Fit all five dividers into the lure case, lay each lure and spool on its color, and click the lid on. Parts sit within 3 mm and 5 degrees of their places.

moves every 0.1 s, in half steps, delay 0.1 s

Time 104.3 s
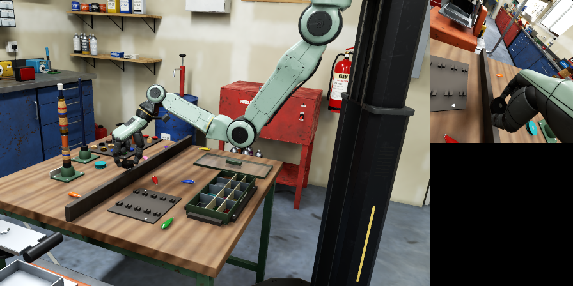C519 R430621539499600501417499444024t519527648i519587650m508554576r486552568e531585532

R601502439499476498500
R601502439499476498500
R603504438498476497500
R602502436498476497500
R600502437499476498500
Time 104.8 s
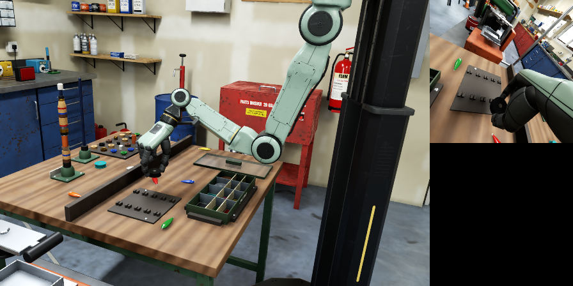C519 R457621523499600501431500427024t519527648i519587650m508554576r486552568e551594524

R600502437499478498500
R600502437498478497500
R601502439498476497500
R593510444499478498500
R579520450499482498500
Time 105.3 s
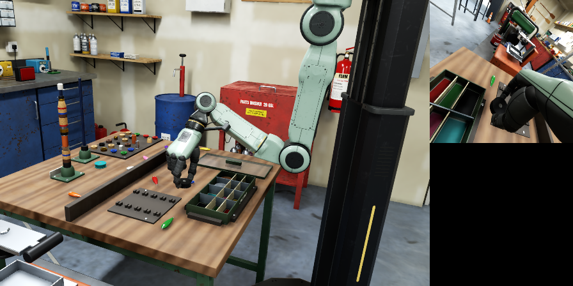C519 R484621506499600500448500414024t519527648i519587650m508554576r486552568e573598516

R555532464499486498500
R526538485
R507530496
R500512500
hold
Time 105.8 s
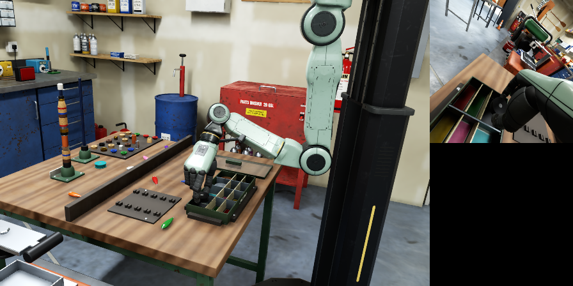C519 R496628498499600500457500410024t519527648i519587650m508554576r486552568e586597514

hold
Rt501509499i502491499
R500498500t500504500i500496500
Rt500499500i499500500
R500496500i500501500
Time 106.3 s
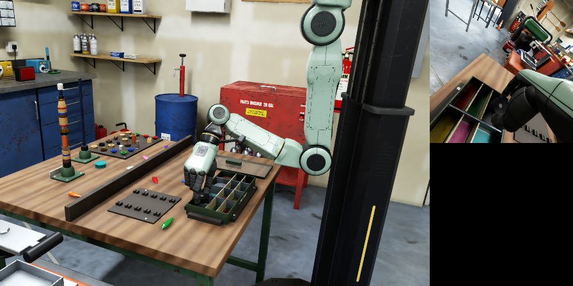C519 R496629498499600500457500410025t520527649i520587650m508554576r486552568e586597514

hold
R498494501t500499500i500501500
R491482508499504498500t500498500i500502500
R477470516499512498500t500495500i500504500
R452476536498524497500m500499503r500499502
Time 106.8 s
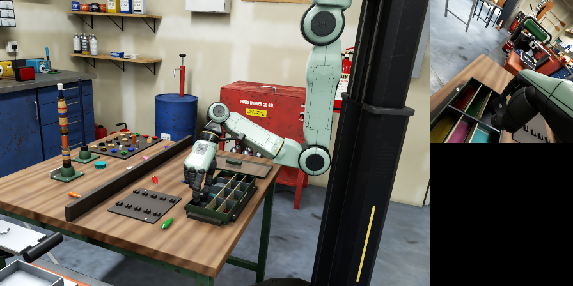C519 R496626499500600500456500410028t519524648i519589650m508554576r486552568e584597514

R428490555497536495500m500499507r500497507
R410498568496546493500t500498500m500500507r500497508
R404498574496550493500m500500507r500498508
R403496575497550495500i500501500m500500507r500499505
R403496575496550498500t500499500r500500503
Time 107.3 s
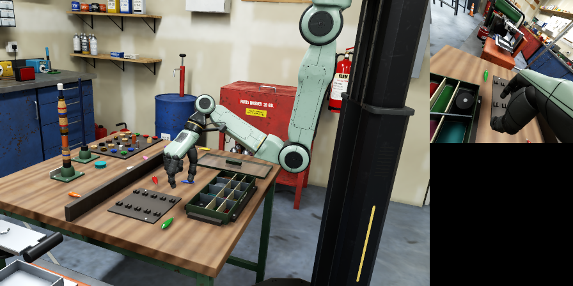C519 R476623514505600495428500431034t519520648i519593650m508553584r487549576e569597518

R403496575495552499500r500500502
R402496578495552499500m500500501
R402496578495552499500
R404498577495552499500
R404498574496552500500m500500501
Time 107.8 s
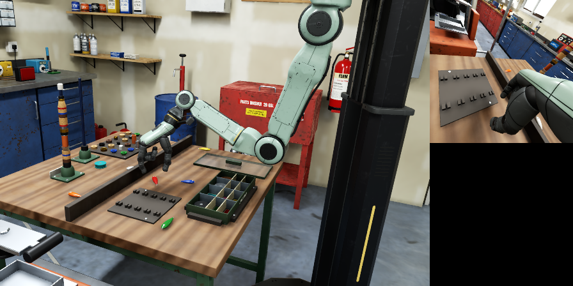C519 R447622537505599485403501477035t519519648i519593650m508553589r487548580e547593527

R404496574494550501500
R404496574495550503500
R405496576495552503500
R405496576495552503500
R404496574496552505500
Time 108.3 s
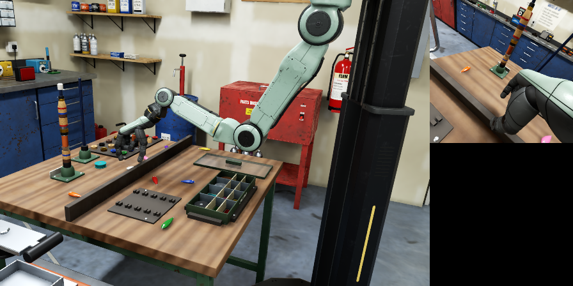C519 R424621555497598478402502520035t519519648i519593650m508553590r487548580e533586534

R406498573497552507500
R410498571497550507500t500499500i500501500
R421508562497544507500
R432518550499538505500
R456530531500526504500
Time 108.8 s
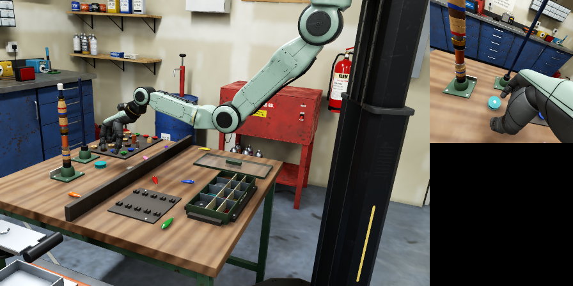C519 R399621575484596477421502561036t519519648i519594650m508553590r487548580e514573541

R479538512
R496534500
hold
hold
R491520489500502500500
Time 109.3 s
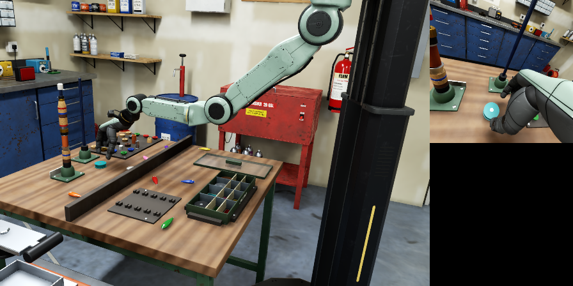C519 R393628579480596479428500570036t519518648i519594650m508553590r487548580e509568542

R482540483t500502500i500498500
R486546488
R495538496t501506500i501494500m500500498r500500498
R502522499t500499500i500499500m499500500r500500501
R500506500501500502500t500504500i500496500m500500499r500500499
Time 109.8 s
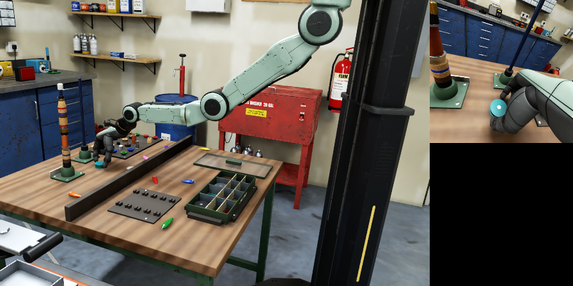C519 R390637577480596478429501570032t519521648i520592650m508553589r487548579e505564542

Rt500499500i500501500m500500501r500500501
Rt500501500i500499500
Rt500503500i500496500
Rt500504500
Rt500505500i500495500
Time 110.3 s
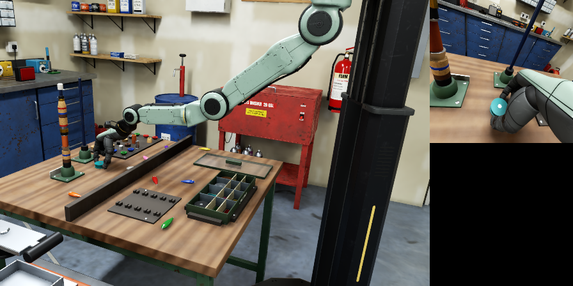C519 R390638577479596479429500570029t519522649i520588650m508553590r487548580e505564542

Rt500505500i500495500
Rt500502500i500497500
Rt500506499i500494499m500500498r500500498
Rt500510498i501490497m500499496r500500496
Rt500511498
Rt501513498i502489498m500500496r500500496
Rt500512498m500500496r500500497
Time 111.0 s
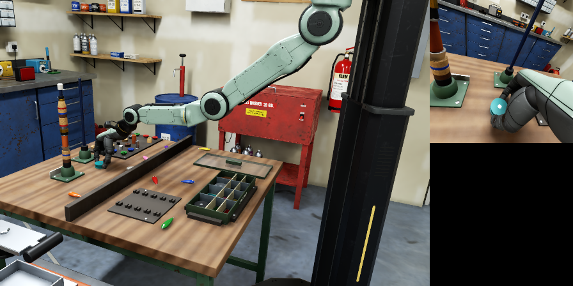C519 R390638577479596479429500570025t520524649i520584649m508552585r487548575e505564542

Rm500500496r500500497
Rm500500496r500501497
R500496500
R502476499t501512498m500500496r500501497
R503454498
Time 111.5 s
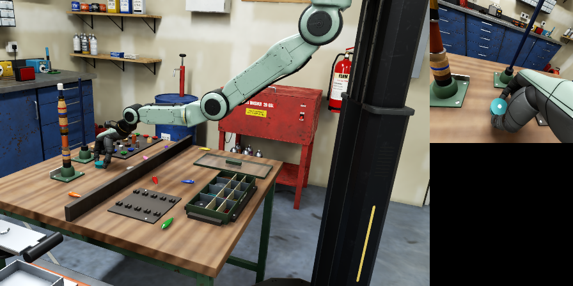C519 R390637577480596479429500570025t519525648i520584650m508552580r487549571e505564542

R515444491500494500500i501489498m500501497r500501497
R530446484500488500500
R537448480500486500500
R553462472499480498500m500501499r500501499
R572480464499474498500
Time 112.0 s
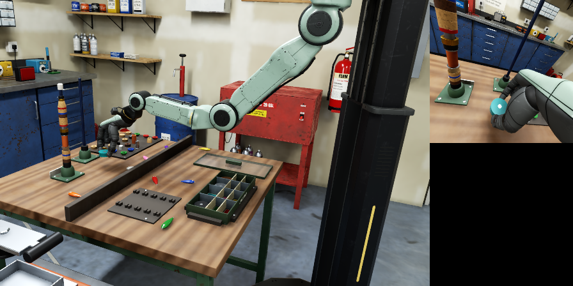C519 R397622573481596478423499564025t519525648i520585650m508553576r487551568e513572539

R588492456497468499500
R600498449497464499500
R607500445499460498500
R609502444499458498500
R608502442497460499500
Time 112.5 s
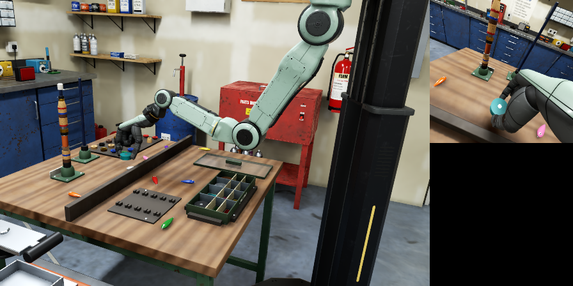C519 R423621559489596474407499537026t519525648i520585650m508554576r486551567e534586534

R609502444497460499500
R609502444498458497500
R608502442498458497500
R608502442497460499500
R608502442497460499500
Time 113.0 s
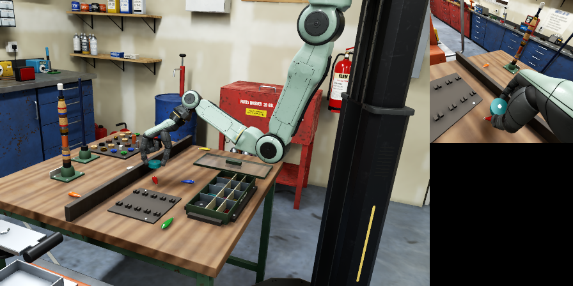C519 R456621542500596471400499497026t519525648i520585650m508554576r486551567e558595525

R610502443498458497500
R610502443498458497500
R608502442498460497500
R606502443498460497500
R604504444498460497500
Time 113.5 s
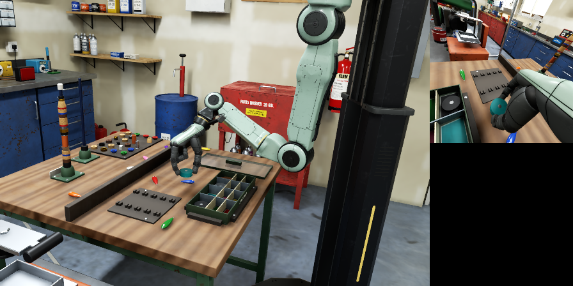C519 R483621528510596473407500464026t519525648i520585650m508554576r486551567e572598518

R595514448499464498500
R576524459499472498500
R544536476498484497500
R516538492498494497500
R502524499
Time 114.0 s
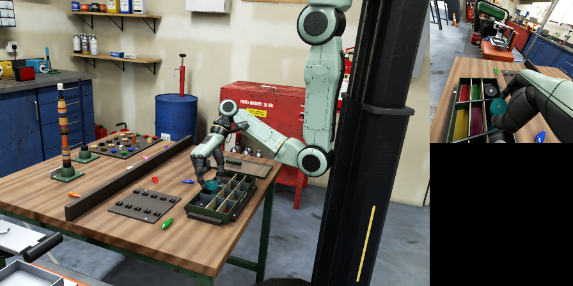C519 R503627517517596477418500442026t519525648i520585650m508554576r486551567e585597510

hold
hold
hold
R502498503498498501500
R503496505t502509499i501492499
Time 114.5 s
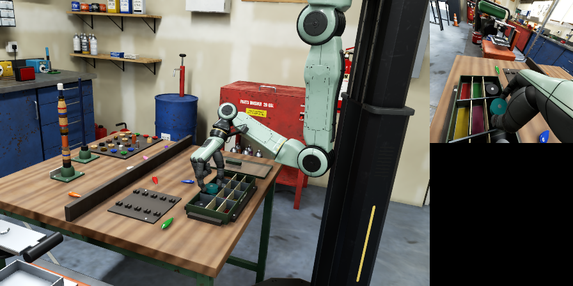C519 R503629517518596476419500442026t519525648i520585650m508554576r486551567e586597510

Rt500503500i500497500
R501498502t500499500i500501500
R500498500
R500496500t500499500
Rt500499500i500501500
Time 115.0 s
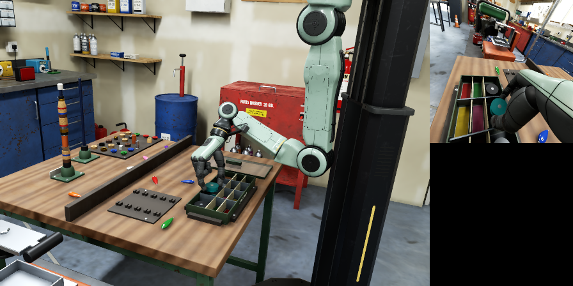C519 R503628518517595476419500441028t519523649i520586650m508554576r486551567e585597510

R500496500t500497500i500503500
R500494500t500494500i500507500m500499504r500499503
R500492500t500496500m500499507r500497507
R500494500t500499500i500503500m500500507r500497508
Rm500500507r500499507
